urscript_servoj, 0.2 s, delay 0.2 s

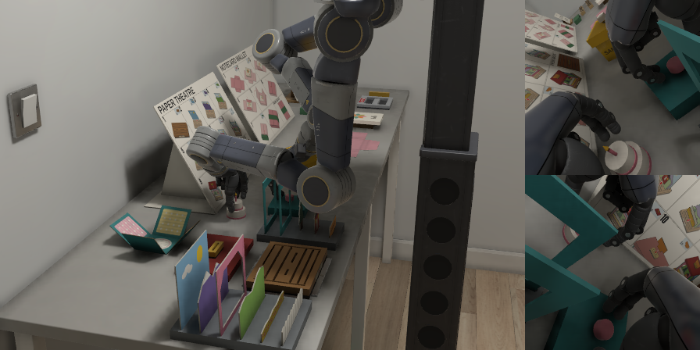R joints 7 61 -136 113 25 -97 136, 256 -81 44, -10 -16 -98, 99 -15 -7, 38, tips 15 20 124, 24 73 126, 6 74 126, -10 40 66, -21 39 60. L joints 14 7 -30 85 49 -79 -77, 372 -9 41, 0 -17 -98, -1 98 -17, 48, tips 15 -15 124, 24 -78 125, 6 -78 125, -10 -40 66, -21 -39 60. Torso joints 676. Base. Camera -156 1465 683, 28 -90 -35, -95 -30 0
servoj([0.1308, 1.0608, -2.3719, 1.9644, 0.4439, -1.7000, 2.3660]) # right
rq_move(153) # right
set_thumb([0.015, 0.020, 0.124]) # right
set_index([0.024, 0.073, 0.126]) # right
set_middle([0.006, 0.074, 0.126]) # right
set_ring([-0.010, 0.040, 0.066]) # right
set_little([-0.021, 0.039, 0.060]) # right
servoj([0.2405, 0.1284, -0.5309, 1.4917, 0.8584, -1.3786, -1.3426]) # left
rq_move(128) # left
set_thumb([0.015, -0.015, 0.124]) # left
set_index([0.024, -0.078, 0.125]) # left
set_middle([0.006, -0.078, 0.125]) # left
set_ring([-0.010, -0.040, 0.066]) # left
set_little([-0.021, -0.039, 0.060]) # left
set_torso([0.676])
set_base([0.000, 0.000, 0.0000])

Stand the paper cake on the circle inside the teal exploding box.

servoj([0.1314, 1.0543, -2.3770, 1.9541, 0.4373, -1.6922, 2.3667]) # right
rq_move(169) # right
set_thumb([0.015, 0.024, 0.124]) # right
set_index([0.023, 0.069, 0.125]) # right
set_middle([0.006, 0.069, 0.126]) # right
servoj([0.2395, 0.1266, -0.5307, 1.4819, 0.8583, -1.3690, -1.3513]) # left
rq_move(142) # left
set_thumb([0.015, -0.019, 0.124]) # left
set_index([0.024, -0.074, 0.125]) # left
set_middle([0.006, -0.074, 0.125]) # left
set_base([0.000, 0.000, -0.0001])
